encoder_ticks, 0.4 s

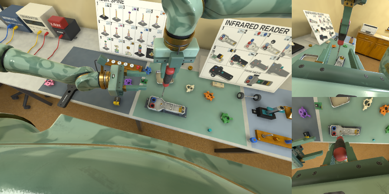R joints 110 12 -98 106 -107 99 -134, 379 2 1051, -3 -2 -100, 25 -97 1, 28. L joints 88 64 -126 128 -115 -30 6, 357 87 1009, 27 -96 -7, -96 -27 -2, 50. Torso joints 346. Base. Camera 124 16 1361, 43 11 -90, 25 -97 0
3303,2188,930,3249,832,3177,523,28,3048,2778,611,3506,736,1704,2116,50,346,0,0,2048

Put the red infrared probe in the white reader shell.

3303,2188,930,3249,832,3177,523,0,2948,2691,726,3485,874,1756,1957,50,346,0,0,2048
